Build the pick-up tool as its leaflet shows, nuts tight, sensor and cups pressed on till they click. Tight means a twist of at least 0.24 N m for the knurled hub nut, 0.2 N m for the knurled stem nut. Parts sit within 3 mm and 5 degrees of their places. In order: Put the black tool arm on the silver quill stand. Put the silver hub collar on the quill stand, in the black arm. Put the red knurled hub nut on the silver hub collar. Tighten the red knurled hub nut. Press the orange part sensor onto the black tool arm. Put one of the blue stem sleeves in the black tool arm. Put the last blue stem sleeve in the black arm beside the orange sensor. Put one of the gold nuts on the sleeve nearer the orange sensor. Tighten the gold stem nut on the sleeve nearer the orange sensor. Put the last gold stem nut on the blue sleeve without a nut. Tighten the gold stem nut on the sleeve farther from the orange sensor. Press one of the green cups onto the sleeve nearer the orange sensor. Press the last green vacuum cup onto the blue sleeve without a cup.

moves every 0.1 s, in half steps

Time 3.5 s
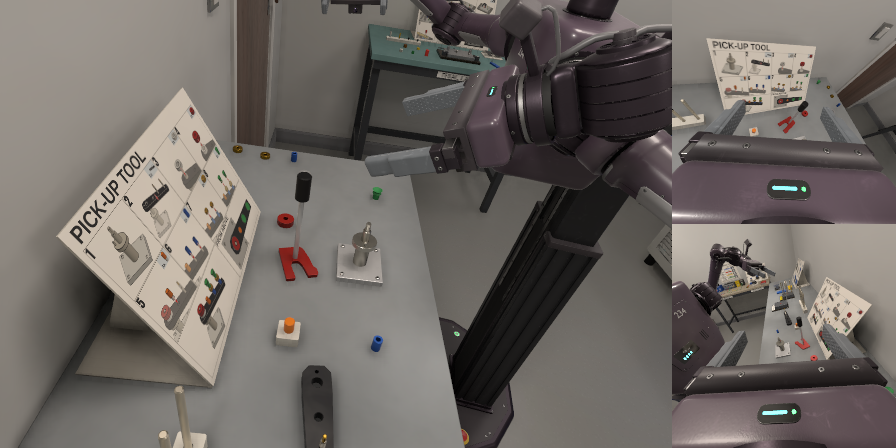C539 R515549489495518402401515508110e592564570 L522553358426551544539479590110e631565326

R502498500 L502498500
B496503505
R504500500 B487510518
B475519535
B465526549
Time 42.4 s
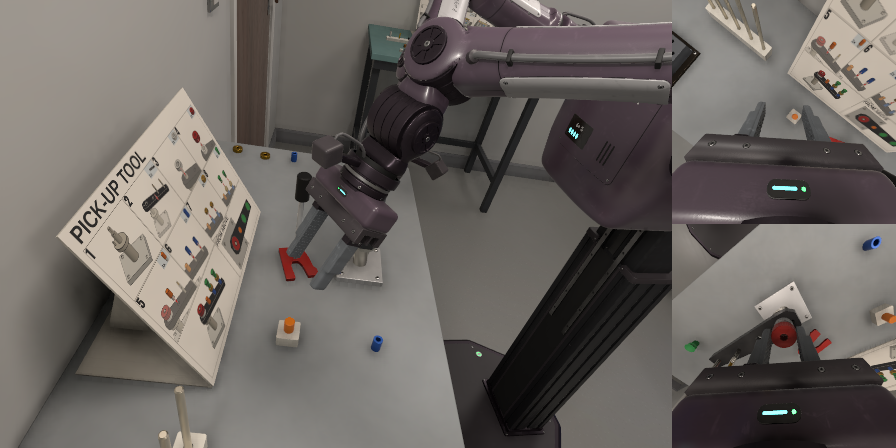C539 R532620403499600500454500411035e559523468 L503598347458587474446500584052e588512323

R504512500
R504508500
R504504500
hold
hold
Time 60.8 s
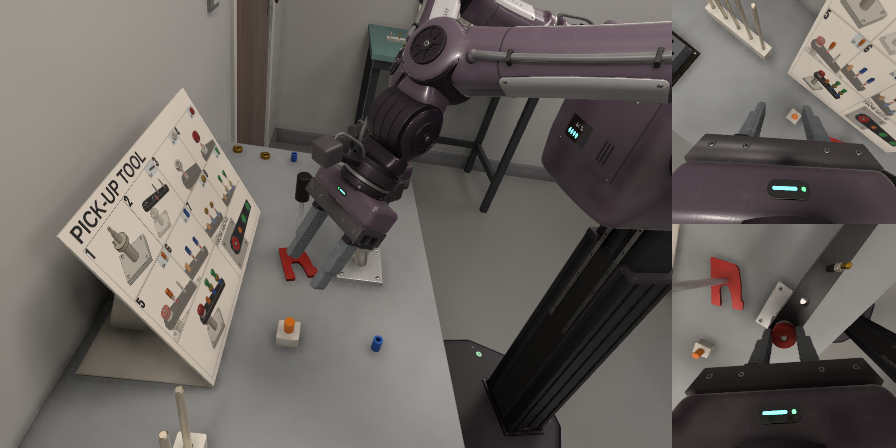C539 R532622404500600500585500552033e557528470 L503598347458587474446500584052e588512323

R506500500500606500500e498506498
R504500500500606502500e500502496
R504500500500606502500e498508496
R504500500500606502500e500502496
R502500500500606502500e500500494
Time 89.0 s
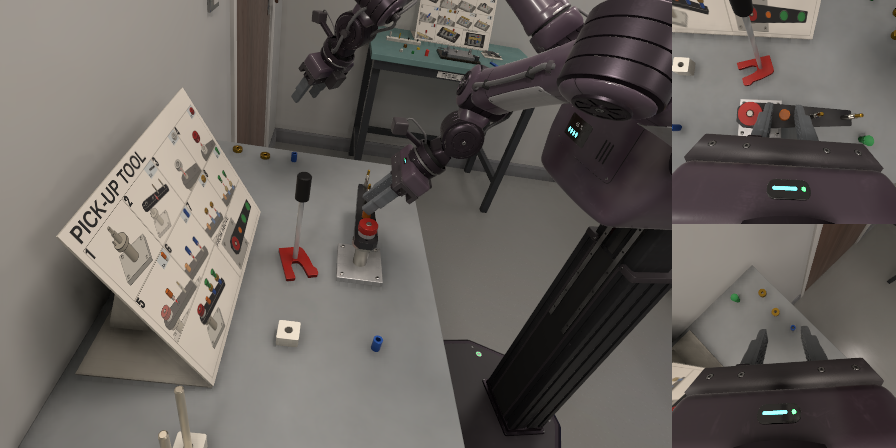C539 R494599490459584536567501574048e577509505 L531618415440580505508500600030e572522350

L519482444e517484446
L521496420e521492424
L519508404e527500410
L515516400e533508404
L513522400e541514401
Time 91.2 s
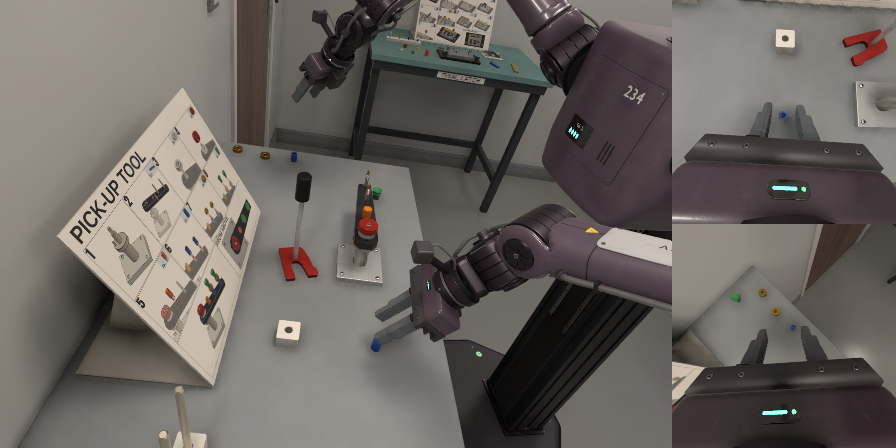C539 R494599489459584536567501574048e577509505 L535634356442581505509500600033e609544291

L502498502
hold
hold
L502516500
L502532498e492522500
L502538498e496530500
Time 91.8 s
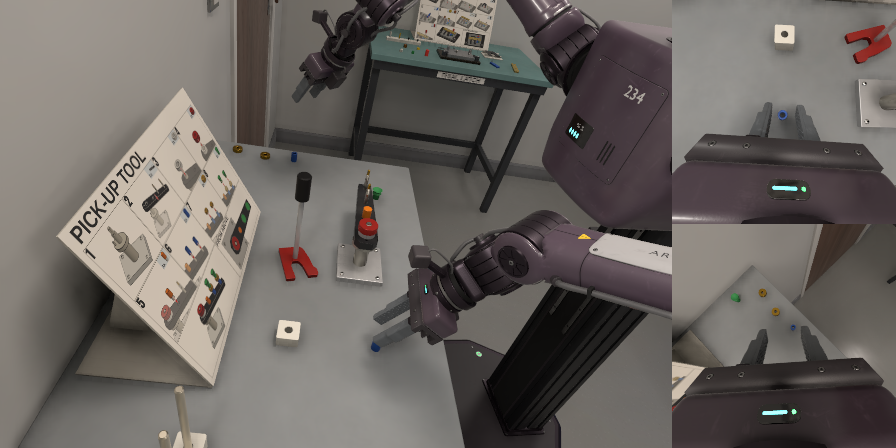C539 R494599489459584536567501574048e577509505 L535638356442581505509500600033e608546291

L502536500e494524504
L502528500e492516504
L502518500
hold
hold
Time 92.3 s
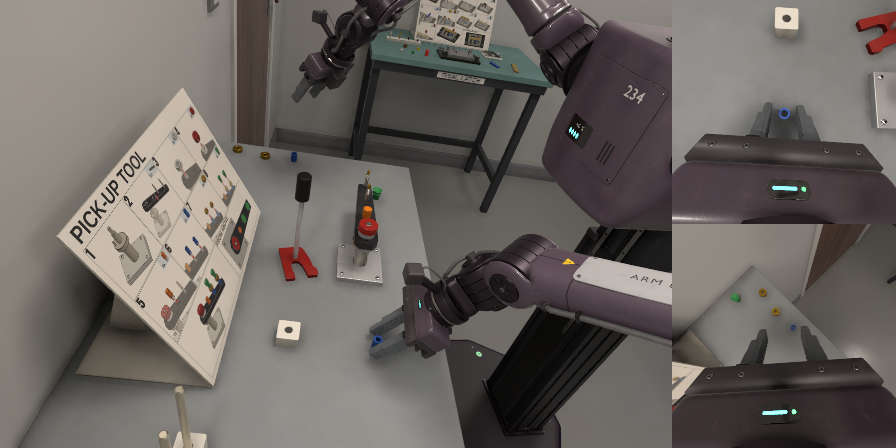C539 R494599489459584536567501574048e577509505 L535645356442581505509500600033e607550291

hold
L502500500500500498467
hold
hold
hold
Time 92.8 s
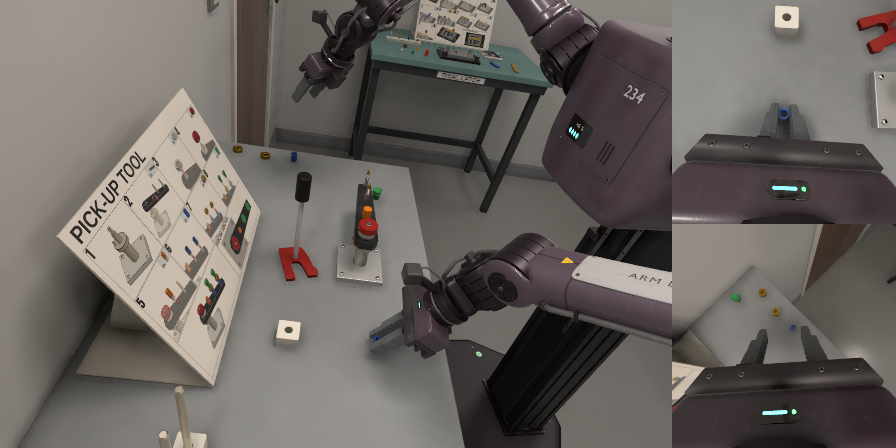C539 R494599489459584536567501574048e577509505 L535645356443582505509500600015e607550292

hold
hold
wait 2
L502478502500502502500
L504454506
L508438524500504498500
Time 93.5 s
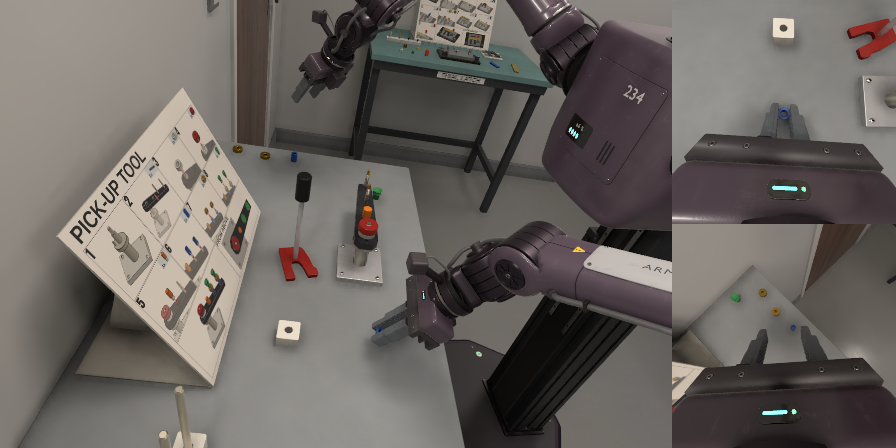C539 R494599489459584536567501574048e577509505 L536638357442581506510500600015e609549291

L511432548498508498500
L513440572498510496500
L513454590498510496500e427464551
L513466600500510496500
L513470602500508496500
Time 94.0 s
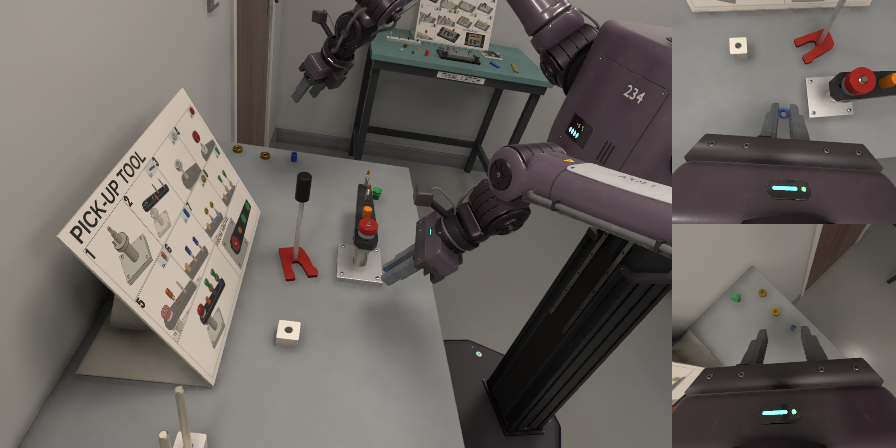C539 R494599489459584536567501574048e577509505 L539625379446583511519500598015e594541301

L513474602498508498500
L511476602500508498500
L507476602500508500500e439484591
L505476600500508500500e449478595
L503472600500506500500
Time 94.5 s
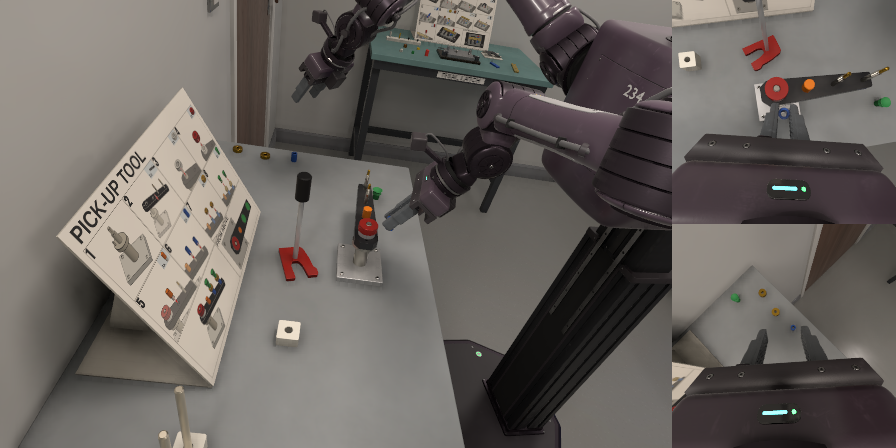C539 R494599489459584536567501574048e577509505 L540619407447584514526500596015e575535326

L501470598502506502500
L497468598502506502500
L493466594502506504500
L491466584
L491470572502504504500
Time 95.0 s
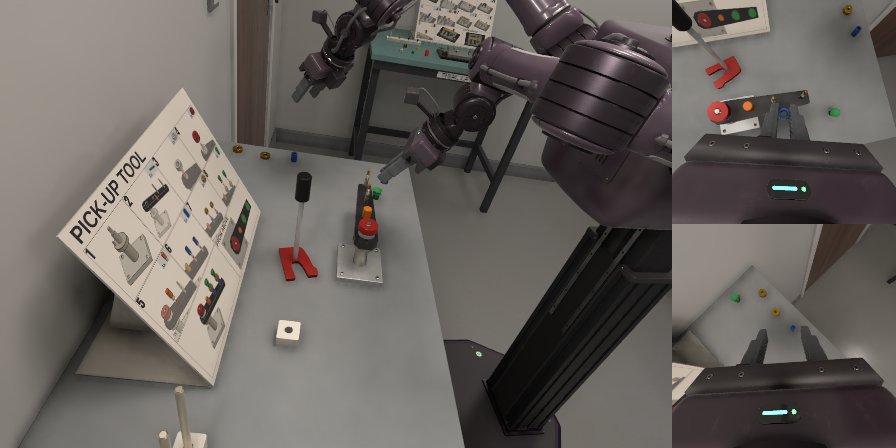C539 R494599490459584536567501574048e577509505 L538610434446583517531500595015e569532350

L491476556502504504500
L493486538502504504500
L496502520
L500514506
L502510500
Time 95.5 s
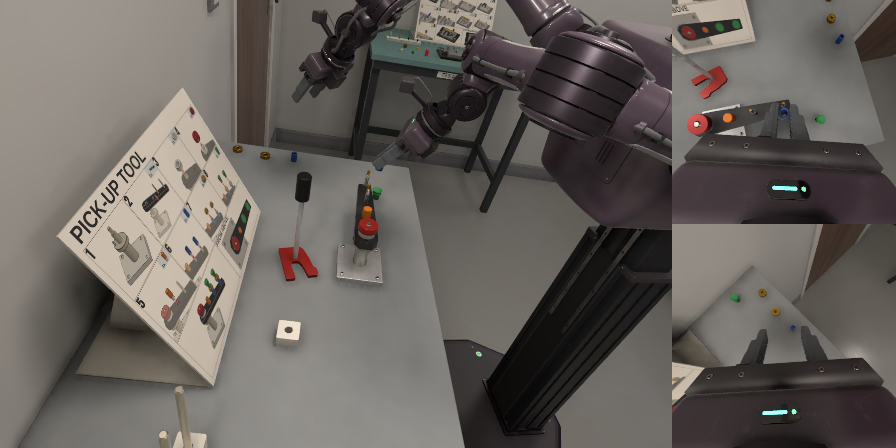C539 R494599489459584536567501574048e577509505 L536610441445581519533500594015e569532358

hold
L504500498
hold
hold
L502498498
L502498496
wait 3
L500498498
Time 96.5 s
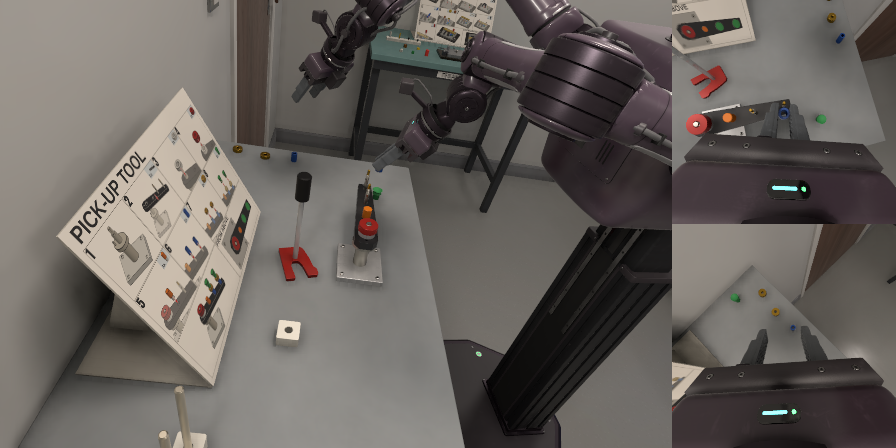C539 R494599489459584536567501574048e577509505 L536610441445581519533500594015e569533358

L496498500
L492500500
L492500502
L492498502
L492498502
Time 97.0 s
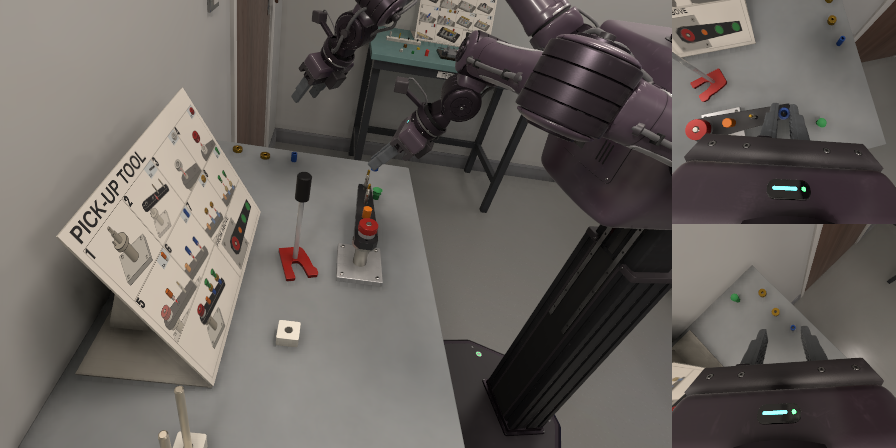C539 R494599490459584536567501574048e577509505 L534610442445581519533500594015e568533358

L494500502
L494500500
L494500500
hold
L502500500
